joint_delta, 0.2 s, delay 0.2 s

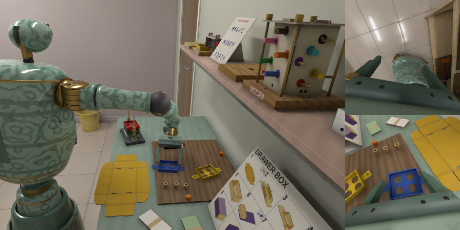R joints 99 74 -126 90 131 -124 41, 279 -546 845, -67 -23 -70, -32 95 0, 96. L joints 7 -3 -9 111 51 -141 63, 371 179 725, 0 0 -100, 0 -100 0, 110. Torso joints 297. Base. Camera -586 -897 1482, 85 34 -40, 38 -92 4

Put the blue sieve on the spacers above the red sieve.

R460484510479466556468494 L501499499499499500501500 B500500500
